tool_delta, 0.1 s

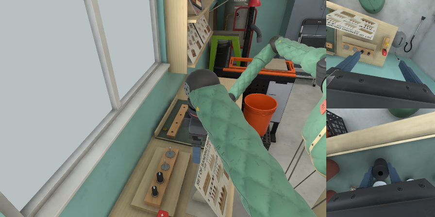R 397 1014 1162, 0 100 0, -31 0 -95, 38. L 81 474 449, 0 100 0, -26 0 -97, 110. Base. Camera 1058, -4 59 81, 100 6 0

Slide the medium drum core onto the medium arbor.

R499501492500499500494 L500500500 B500500500
